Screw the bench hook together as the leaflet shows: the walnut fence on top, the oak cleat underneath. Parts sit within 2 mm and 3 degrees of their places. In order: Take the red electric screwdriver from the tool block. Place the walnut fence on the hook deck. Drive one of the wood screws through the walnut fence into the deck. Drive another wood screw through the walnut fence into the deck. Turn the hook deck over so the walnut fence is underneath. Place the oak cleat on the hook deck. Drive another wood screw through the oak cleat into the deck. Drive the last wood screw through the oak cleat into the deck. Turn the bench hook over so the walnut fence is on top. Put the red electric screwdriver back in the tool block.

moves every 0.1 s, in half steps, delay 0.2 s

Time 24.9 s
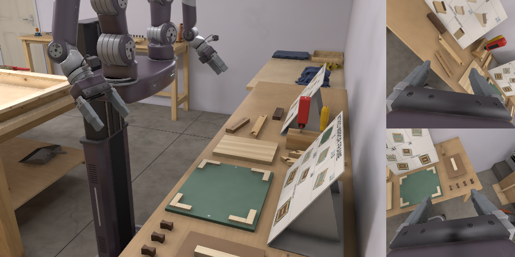C523 R447587465560573467451501413094e424482512 L536600654565574483518463409094e490490655

hold
L500500500 B501503498
B504511494
B507521488
B511531482
R508494510 B515541477
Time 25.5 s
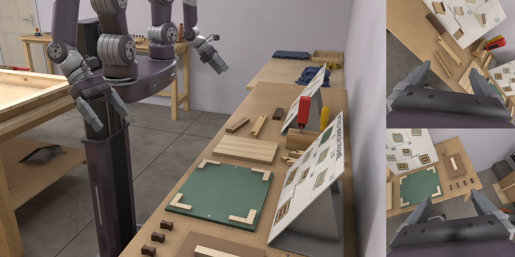C523 R447588467560573467450502414094e425483513 L538600654566573482516463408094e491490656

B518549473
B520556469
B522560465
B523562464
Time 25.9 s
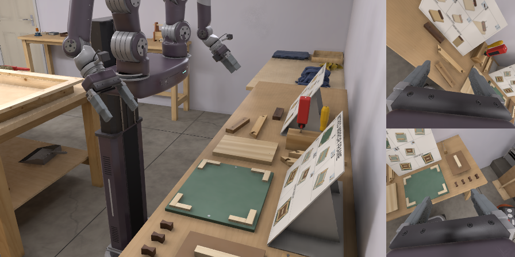C523 R451587482557573462444501417094e431482528 L556600663564574477510463408094e507490666

B524563464
B523561465
B522559466
B520554469
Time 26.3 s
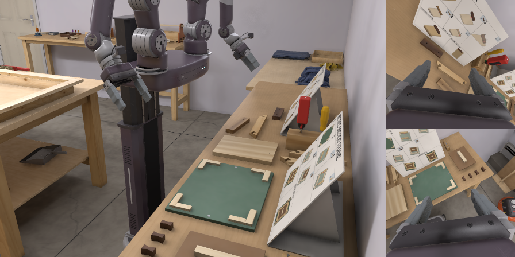C523 R459587506552573456434501425094e446482556 L585600673561574470499463407094e540490683

B518548472
B514539477
B510530483
B507520489
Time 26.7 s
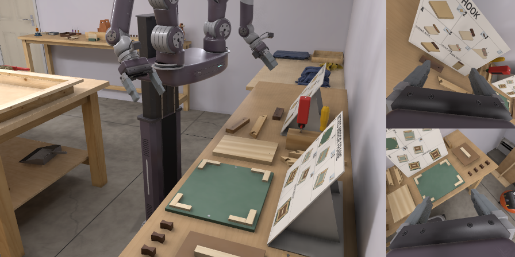C523 R468587522548573451428501431094e457482572 L606601677558574465491463408094e561490691

B503509495
hold
hold
hold
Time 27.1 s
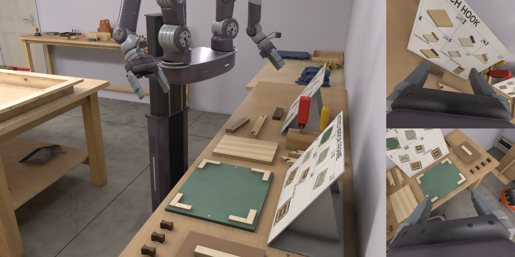C523 R469587525547573450427501432094e460483576 L611601678557574464489463408094e567490692

hold
hold
hold
hold
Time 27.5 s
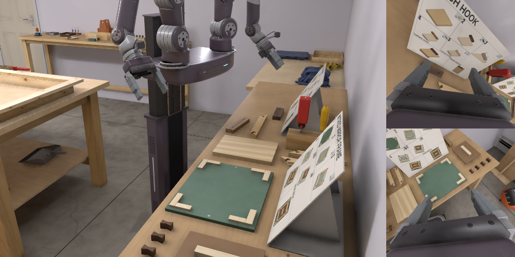C523 R468587525547573450427501432094e460482576 L610600678557574464489463408094e567490693

hold
R516502508501488503500 L498498499500500500460
R536504517501476507500
R559506525499462513500 L502500501
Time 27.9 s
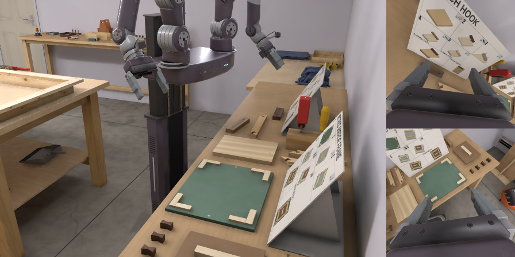C523 R469587525547573451427501431094e461482576 L611600678557574464489463408094e567490693

R575506532498450514500
R581506535498444514500
R580508537497444516500
R578508536497444516500
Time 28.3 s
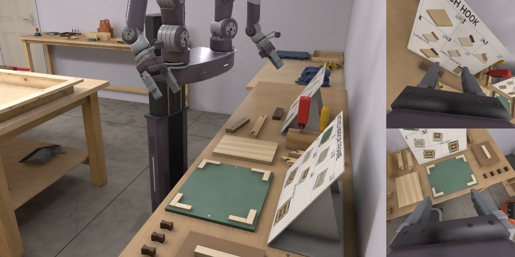C523 R482589531553578466452495412094e465481576 L611600678557574464489463408054e567490693

R578508536495444515500
R578508536493444515500
R578508536492446516500
R577506533491444516500
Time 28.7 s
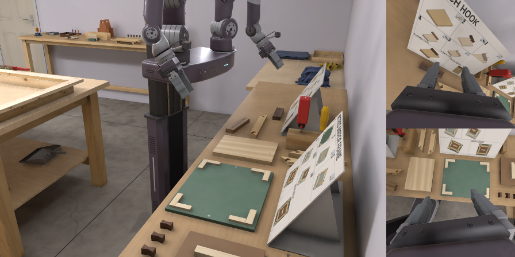C523 R499591538553584486492488401094e474480575 L611600678557574464489463408054e567490693

R577506533490444513500
R575506532490446513500
R577506533487446514500
R576506531488446512500
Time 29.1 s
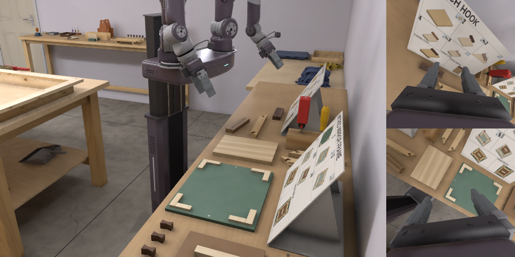C523 R515593546545589500534483407094e483479576 L611601678557574464489463408054e567490693

R576506531486444511500
R576506531485446509500
R578506532485446509480
R576506531483446508500
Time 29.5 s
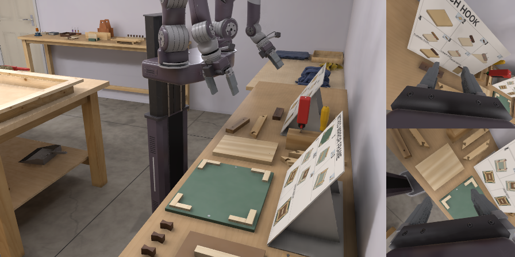C523 R531595552534594507569481431094e493480576 L611601678557574464489463408054e567490693

R579504530481444507500
R577504529482446505500
R577506529482446505500
R577506529480446504500
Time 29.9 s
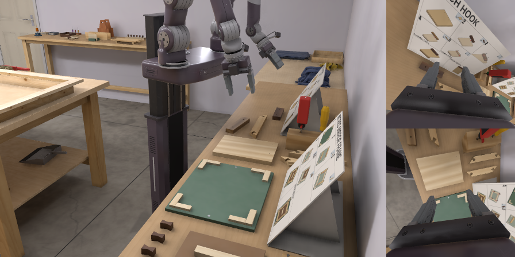C523 R550597559523597506594480472074e508482578 L611601678557574464489463408054e567490693

R579504530481446502500
R581504529479446502500
R580504528480446500500
R580504528481446498500
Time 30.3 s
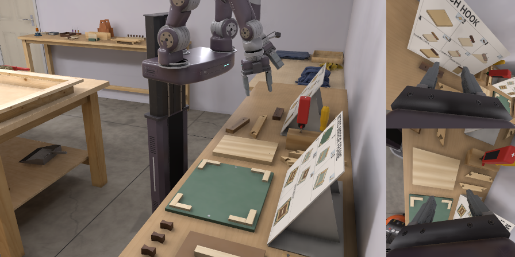C523 R566599565518598500598483514074e519485582 L611601678557574464489463408054e567490693

R580504528479446497500
R580504528478446496500
R580506528478446494500
R580506528481446493500
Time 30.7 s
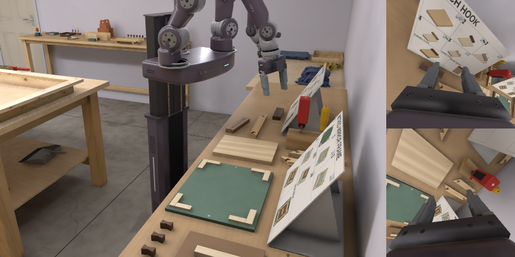C523 R584600570519598492584488553074e529490587 L611601678557574464489463408054e567490693

R581504529481446493500
R583504530480446491500
R580504528481448489500
R564502523484456491500
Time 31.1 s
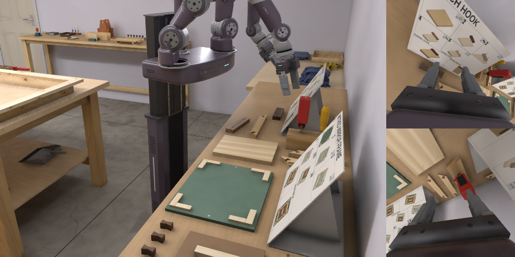C523 R601602577527595488556495583074e538496591 L611601678557574464489463408054e567490693

R545500516488468492500
R523498508494484493500
hold
hold
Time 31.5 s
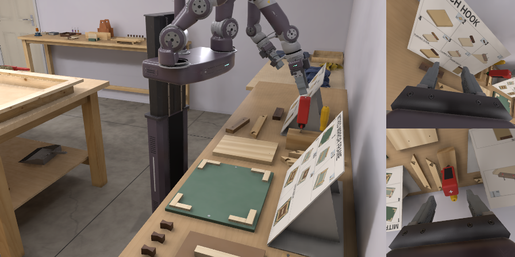C523 R612602580534593487535500594074e541500593 L611601678557574464489463408054e567490693

R496498498500500500500
hold
hold
hold
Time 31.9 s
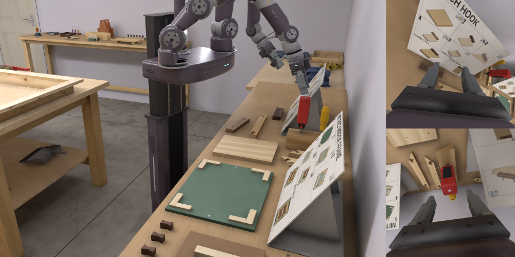C523 R612602580535593487534500594074e542500593 L611601678557574464489463408054e567490693

hold
R495496497 L495496497
L494496499
hold
hold
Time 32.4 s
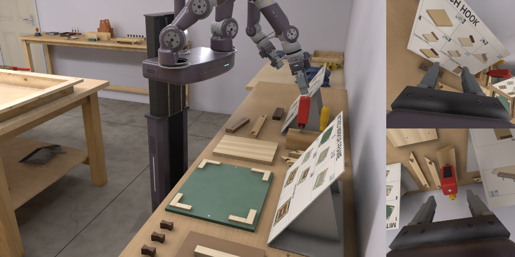C523 R612602580535593487534500594074e541500593 L611600678557574464489463408054e566490693

hold
L497498501500498500500
L501504507498492504500
L506512520495480511500
L513520539492464518500
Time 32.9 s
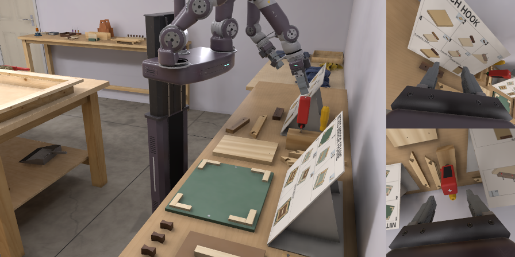C523 R612602580535593487534500594074e541500593 L611601679557574465492462408054e567490693

L518530557489448524500
L519538568485432528500
L519546579480416533500e530520512
Re497500501 L513552585477400536500e531526510
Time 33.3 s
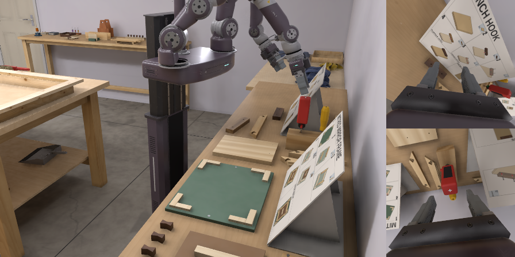C523 R612602580535593487534500594074e541500593 L615608689554581478531456416054e572492696

L505554584475386535500e537528510
L499556579473376534500e543532511
Re500500500 L491558566472366533500e541540510
L486558551470356532500e544542509
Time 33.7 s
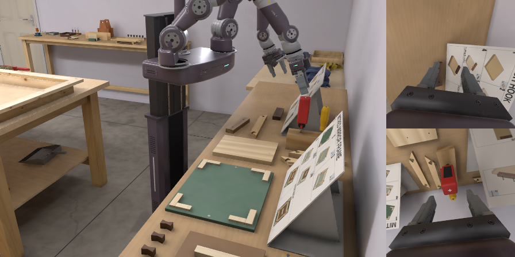C523 R612602580535593487534500594074e541500593 L617620707539592500590462476054e580499699

L479558530471352530500
L478556510471352529500
L482550487474352528500
L486546469476356529500
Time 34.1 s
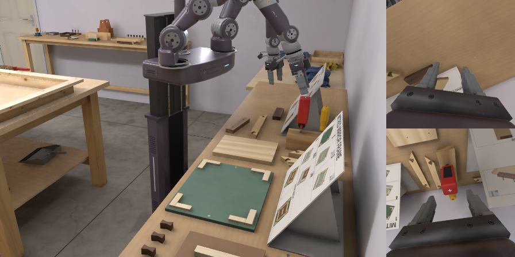C523 R612602580535593487534500594074e541500593 L614633714510599506564489576054e590509701

L491542452478366529500
L498536442477374531500
L507528437479386530500
L514520436480400528500
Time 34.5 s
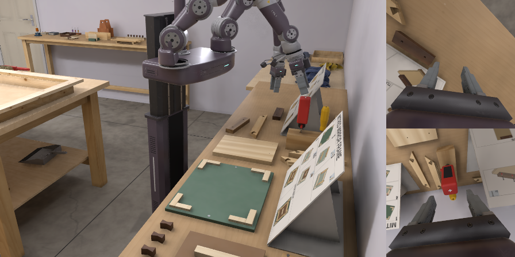C523 R612602580535593487534500594074e541500593 L613642705488598488468508595054e597520702

Re502500501 L515514439481412527500e515542500
L515508448482430525500e511534501
Re502500501 L513504458486446520500e508528502
L511502472490462513500
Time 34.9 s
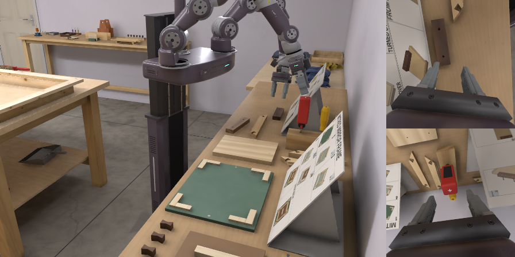C523 R612602580535593487534500594074e541500593 L616646692482592466416504554054e602529702

L505500485493478506500
L500498496
L496498498500500500500
hold
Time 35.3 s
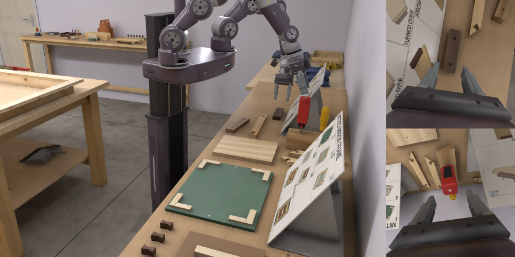C523 R612602580535593487534500594074e541500593 L618647688483589458407500537054e602531702

hold
hold
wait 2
R498510499500500500492 L496508498
R499524497500502500500 L494520493
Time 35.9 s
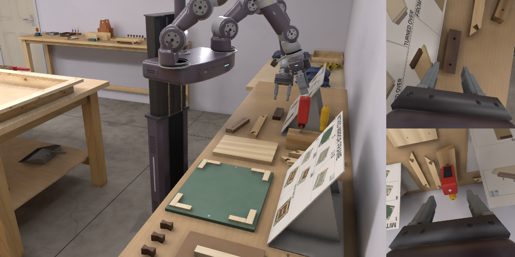C523 R612602580535593487534500594074e541500593 L618647688483589458407500538054e602531702

R502538496500504500500 L493534490
R506546496501504498500 L493542490
R509552495 L493538492
R509554495 L494532493
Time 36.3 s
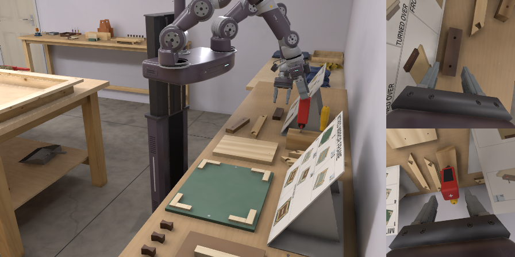C523 R613610579535593487536500593066e545505593 L617654686483589458407500538054e604537702

R509550495 L495528496
R507548494 L495524496500498500460
R504542495 L496514498498500499460
R499532497 L498504499498500499461
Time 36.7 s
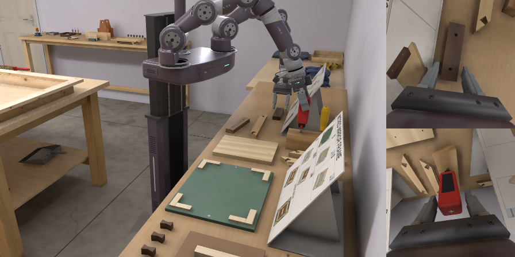C523 R616621578535593487536500593066e551514591 L617661685483589458407500537039e605543701

R498516499 L498504499501500498500
hold
hold
R497498501500500500460
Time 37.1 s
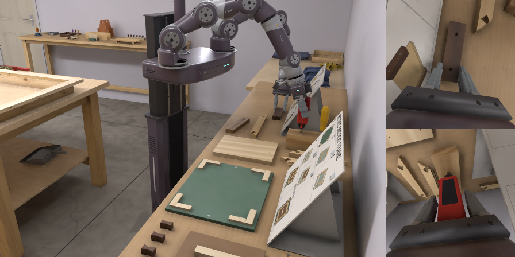C523 R616626578535593487536500593066e552518591 L616661685483589458407500537039e605544702

R497498501500500500460
R498498499500500500460
R498498499500500500490
R498498499500500500490
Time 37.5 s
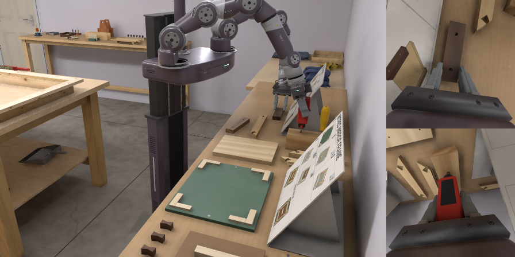C523 R616626578535593487536500593046e552518591 L616661685483589458407500537039e605544701

R498498499498500499490
hold
hold
hold
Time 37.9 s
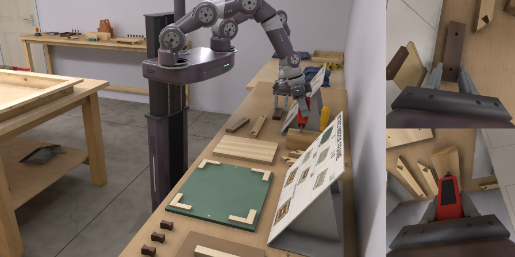C523 R616626578535593487536500593046e552518591 L616661685483589458407500537039e605544701

hold
hold
R498484499 L498482499
R498466499 L498460499
R498442499500500500500 L496444498
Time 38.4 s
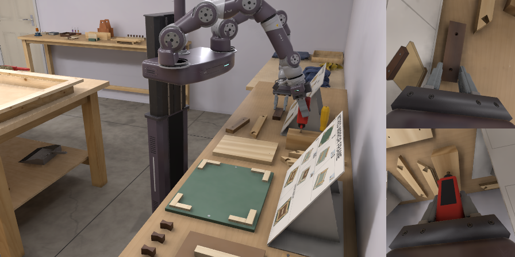C523 R616626578535593487536500593046e552518591 L616660685483589458407500537039e605544701

R496428500 L494446499
R496420500 L494466499
R497422501 L496486500
R500438500
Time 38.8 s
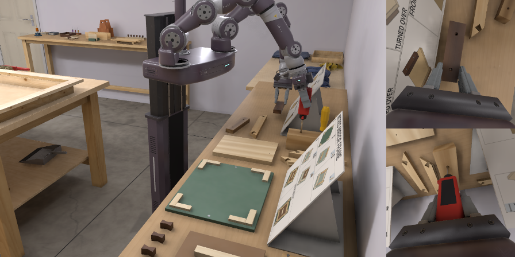C523 R616614578535593486536500593046e549511592 L617650685483589458407501538039e603535701

R498456499
R498474499
hold
hold
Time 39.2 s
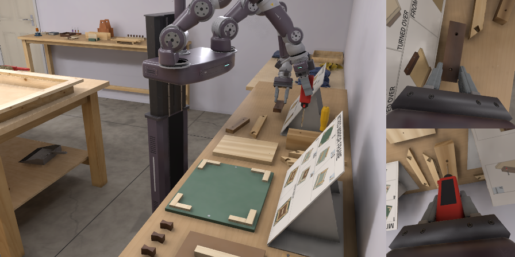C523 R616603578535593486536500593046e544503592 L617650685483589458407500538039e603534701

hold
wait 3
R496458500 L498458499
R496424500 L498426499
R494436499 L494440499
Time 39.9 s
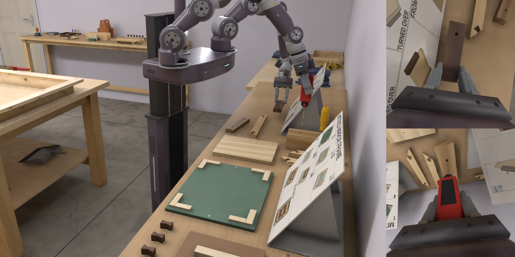C523 R616602578535593486536500593046e543503592 L617650685483589458407500538039e603533701

L494478499
hold
hold
hold
